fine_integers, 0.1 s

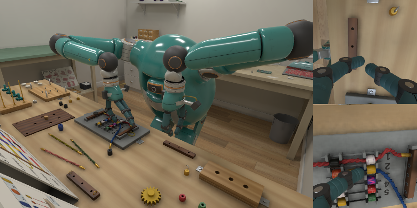R 381 -25 34, 0 13 -99, 0 99 13, 85, tips 0 -10 143, 12 82 143, -12 103 128. L 381 243 93, -7 0 -100, 100 0 -7, 48, tips 0 9 145, 12 -9 146, -12 -103 128. Base. Camera 851 517 434, -73 -54 -42, -60 80 4
38104,-2499,3439,76,31324,2053,8536,0,-956,14343,1151,8237,14270,-1152,10342,12802,38127,24329,9323,-21916,-21857,787,4810,0,925,14520,1152,-850,14627,-1151,-10341,12795,0,0,0

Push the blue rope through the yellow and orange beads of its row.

38140,-3105,3139,83,31320,2068,8557,0,-856,14343,1152,8218,14279,-1151,10369,12778,38135,24295,9318,-21916,-21855,785,4840,0,913,14521,1151,-839,14630,-1151,-10346,12788,5,-6,1
